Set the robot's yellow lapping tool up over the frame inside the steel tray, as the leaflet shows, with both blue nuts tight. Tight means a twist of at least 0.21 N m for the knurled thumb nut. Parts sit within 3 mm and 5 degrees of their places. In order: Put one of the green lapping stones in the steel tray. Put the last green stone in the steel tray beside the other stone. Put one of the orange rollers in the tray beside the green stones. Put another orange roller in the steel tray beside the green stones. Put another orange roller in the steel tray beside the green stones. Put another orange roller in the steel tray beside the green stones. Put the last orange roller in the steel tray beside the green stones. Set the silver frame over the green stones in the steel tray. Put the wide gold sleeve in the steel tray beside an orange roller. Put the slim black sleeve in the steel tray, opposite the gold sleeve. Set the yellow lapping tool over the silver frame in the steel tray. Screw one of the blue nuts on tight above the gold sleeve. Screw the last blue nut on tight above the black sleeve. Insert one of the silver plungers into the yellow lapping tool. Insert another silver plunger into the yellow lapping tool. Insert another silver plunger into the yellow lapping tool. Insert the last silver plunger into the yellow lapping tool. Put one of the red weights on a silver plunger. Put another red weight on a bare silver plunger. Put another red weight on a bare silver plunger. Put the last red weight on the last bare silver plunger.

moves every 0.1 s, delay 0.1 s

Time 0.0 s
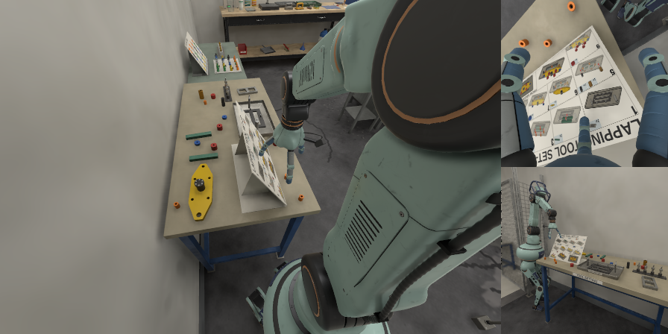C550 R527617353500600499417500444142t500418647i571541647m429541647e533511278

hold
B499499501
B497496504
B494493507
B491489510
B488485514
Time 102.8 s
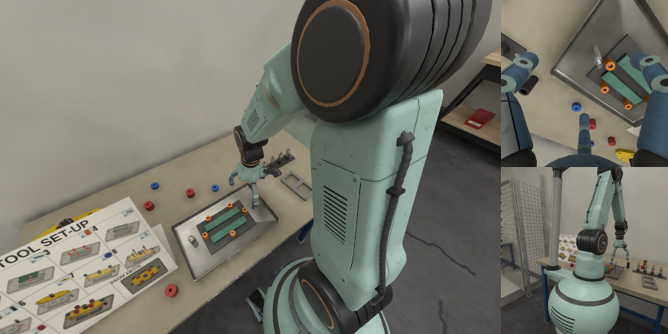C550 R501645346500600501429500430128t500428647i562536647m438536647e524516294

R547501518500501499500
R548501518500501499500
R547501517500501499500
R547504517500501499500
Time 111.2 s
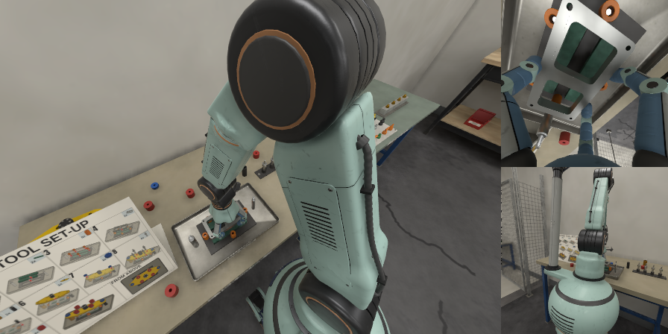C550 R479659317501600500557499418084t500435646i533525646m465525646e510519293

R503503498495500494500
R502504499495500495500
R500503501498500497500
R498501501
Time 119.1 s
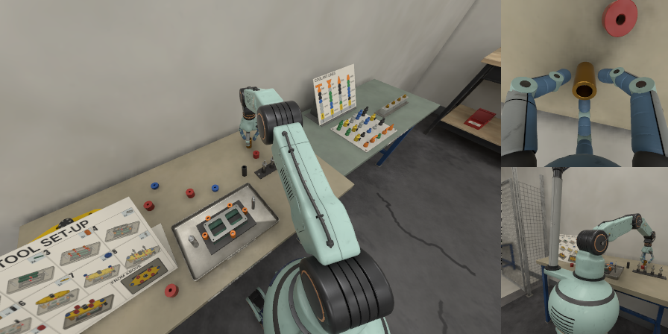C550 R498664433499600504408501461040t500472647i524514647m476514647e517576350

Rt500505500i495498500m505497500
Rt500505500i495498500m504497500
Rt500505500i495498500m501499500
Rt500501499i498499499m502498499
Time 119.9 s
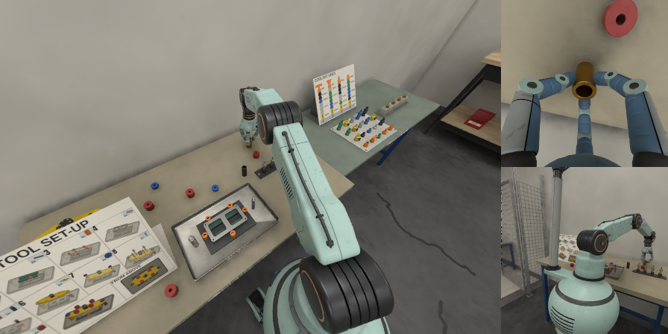C550 R498665433499600504408501461027t500479646i518511646m481511647e517576350

Rt500509497
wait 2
R500491500
R499481500500501500500
R499471499
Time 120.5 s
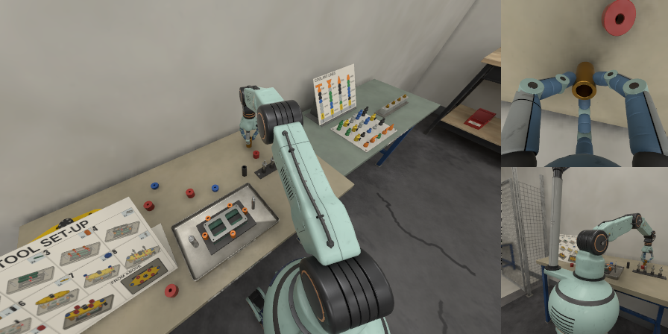C550 R498663433499600504408501461027t500479647i518511646m481511647e517575350

R499463497500502500500t500509496m513493494
R497458491499503500500t500511495i487492493m515492493
R494456483500503500500t500512494i485491492m516491491
R490462472500503500500t500513494m517491491
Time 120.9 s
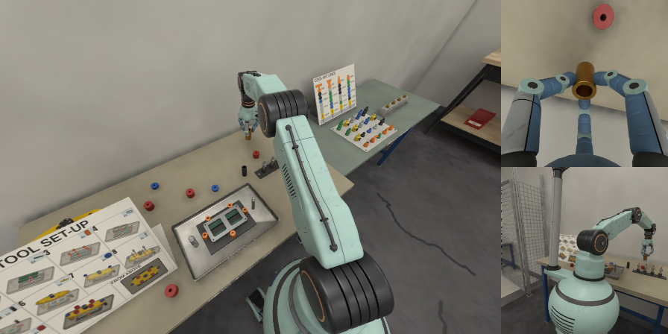C550 R497646431499600504406501465027t500479646i518510646m481511647e517566346

R487471463499503500500i484491492
R484482456499504500500t500512495
R483491453500504500500
R483496451499504500500
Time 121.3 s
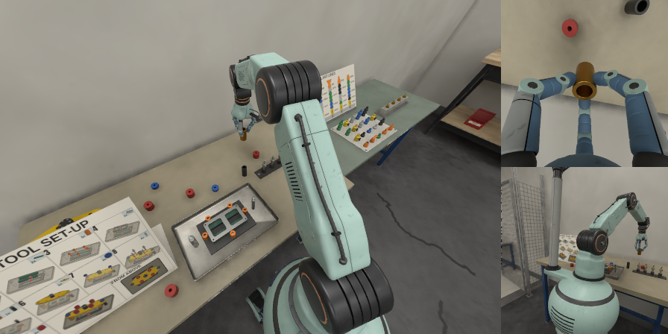C550 R490635414499600504405501470026t500479646i518511646m482511646e516547334

R483498451499504500500
R482500451499504500500
R482499451499503500500
R482499452499504500500
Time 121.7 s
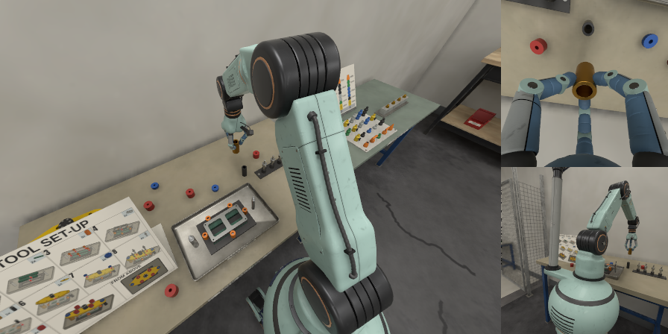C550 R482635392500600504403501476026t500479646i518511646m482511646e514533320

R483499452499504500500
R482499451499504500500
R482499450499504500500
R482499451499504500500
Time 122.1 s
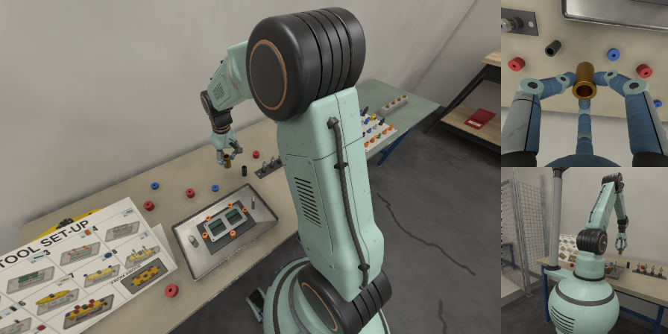C550 R474634371500600504402501482026t500479646i518511646m482511646e513525307

R482499451499504500500
R482499452499504500500
R482500451499504501500
R482500450499504501500
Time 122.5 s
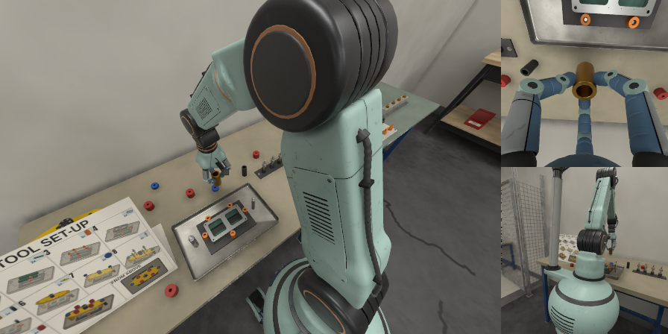C550 R466634349501600504401501488026t500479646i518511646m482511646e513520296

R483499451499503500500
R482499451499503500500
R482499452499504500500
R483499454499503501500
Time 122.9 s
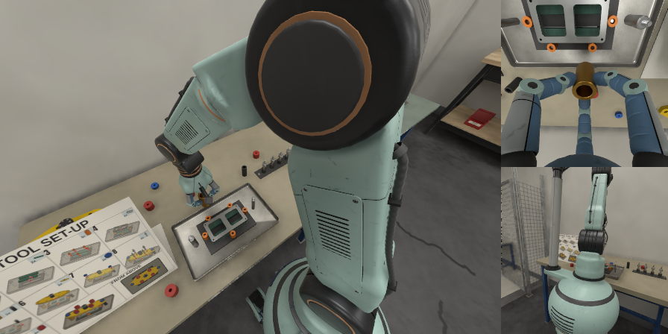C550 R459634327501600504400501494026t500479646i518511646m482511646e514516288

R484500457499503501500
R486501463
R488502469499502500500
R490503475
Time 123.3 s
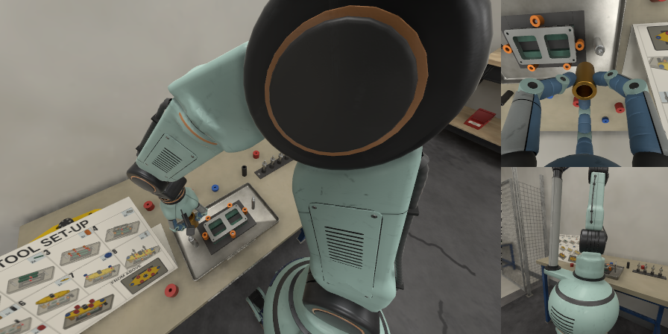C550 R452635309501600504400501498026t500479646i518511646m482511646e513515282

R493504481499501500500
R496503490
hold
R500499500
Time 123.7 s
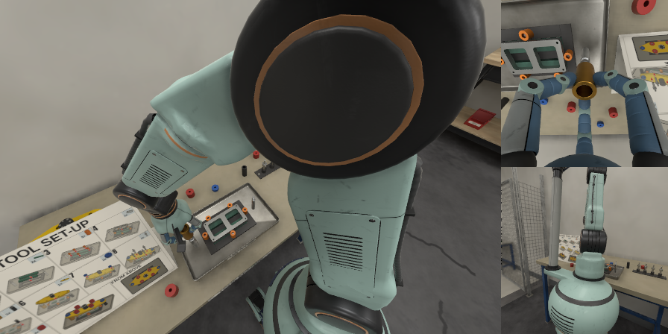C550 R449636303501600504400501499026t500479646i518511646m482511646e511516281

hold
R500501500
R501506500
R501511501499500500500
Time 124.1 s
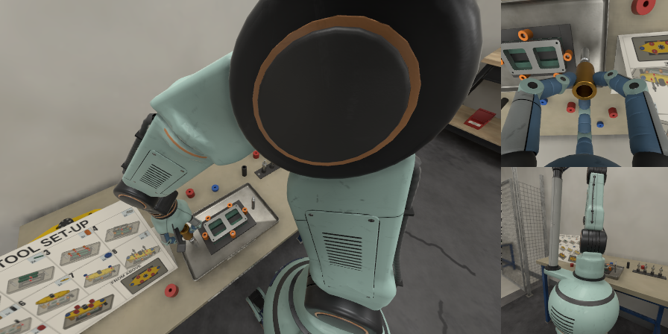C550 R449637303501600504400501499026t500479646i518511646m482511646e511516281

R501513501
R500512500
R500508499
R500505500
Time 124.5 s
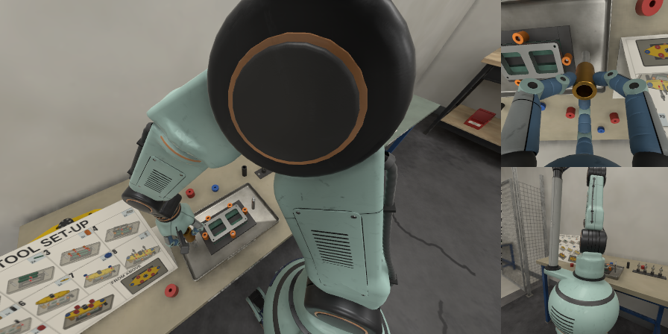C550 R450643303501600503400501499026t500479646i518511646m482511646e508517282

R500503500
R500504500
R500505500
R500506500
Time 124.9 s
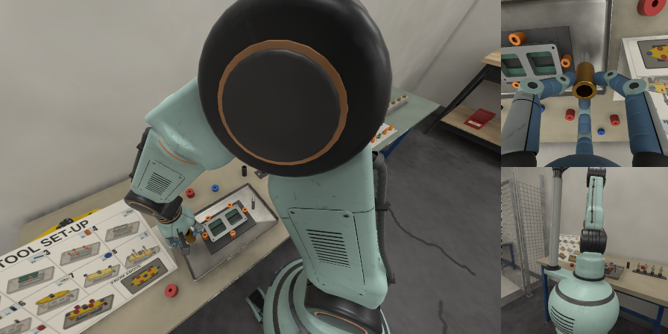C550 R450645303501600503400501499026t500479646i518511646m482511646e506518283

R500508500
R500510500
R500513500
R500515500
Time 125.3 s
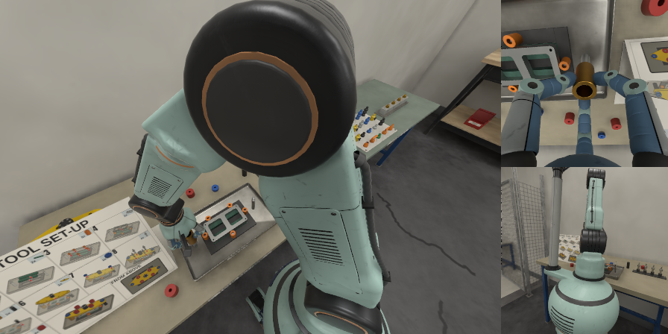C550 R450649303501600503400501499026t500479646i518511646m482511646e503519284

R500518500
R500520499
R500519499
R500516500
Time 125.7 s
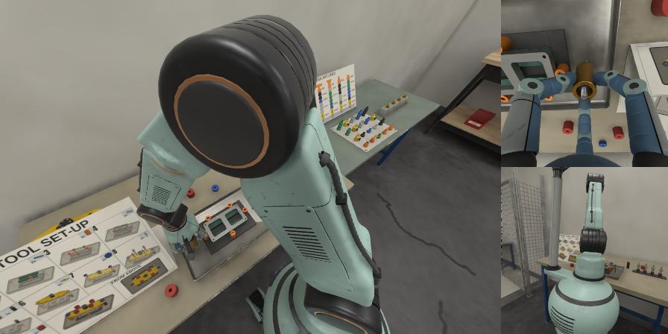C550 R450656303501600503400501499026t500479646i518511646m482511646e498523286

R500512500
R500507500
R500503500
hold
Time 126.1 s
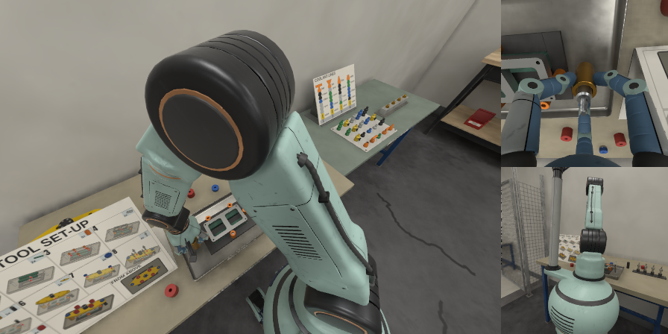C550 R450662303501600503400501499026t500479646i518511646m482511646e494525288

hold
Rt500509496i488492494m513494494
Rt500503499i496497498m505498498
Rt500499500i501501500m499500500
Rt500497500i503502500m497501500
Rt500495500i504503500m496502500
Rt500491500i507504500m493504500
